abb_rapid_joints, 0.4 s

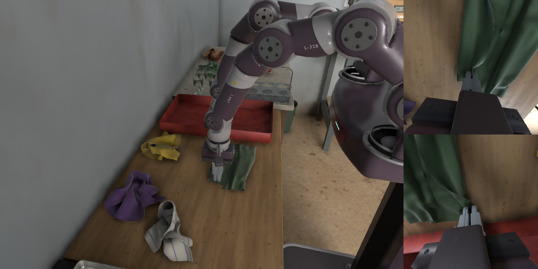R joints -5 72 -1 89 1 19 -89, 500 -152 793, 1 1 -100, 100 4 1, 7. L joints -20 49 46 59 1 25 -68, 459 40 794, 1 -1 -100, -100 -4 -1, 2. Torso joints 769. Base. Camera 319 734 1419, 22 -81 -55, -97 -26 -2
T_ROB_R: MoveAbsJ [-4.6,71.8,-0.5,88.8,1.2,19.1,-88.9], vmax, fine, tool0;
T_ROB_R: g_MoveTo 7.2;
T_ROB_L: MoveAbsJ [-20.3,49.1,46.2,59.1,0.8,25.0,-68.2], vmax, fine, tool0;
T_ROB_L: g_MoveTo 1.8;
Set_torso [769.3];
Set_base [0.0,0.0,0.0];

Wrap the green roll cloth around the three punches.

T_ROB_R: MoveAbsJ [-4.7,71.5,-0.5,89.0,0.5,19.3,-88.1], vmax, fine, tool0;
T_ROB_R: g_MoveTo 7.9;
T_ROB_L: MoveAbsJ [-19.9,49.3,45.7,58.7,0.8,25.7,-68.6], vmax, fine, tool0;
T_ROB_L: g_MoveTo 0.0;
Set_base [0.1,-0.1,0.0];
